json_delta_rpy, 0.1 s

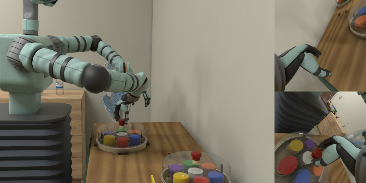R 401 -75 966, 0 1 -100, -58 81 0, 43, tips 12 11 105, 18 67 106, 4 67 106. L 504 193 978, 0 0 -100, -87 49 0, 60, tips 13 -3 105, 17 -76 106, 3 -76 105. Base. Camera 348 -1365 1330, 9 98 -18, 100 -9 2

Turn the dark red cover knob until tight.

{"right": {"position": {"x": -0.4, "y": -0.3, "z": 0.6}, "rotation": {"roll": 0.2, "pitch": 0.0, "yaw": 11.5}}}
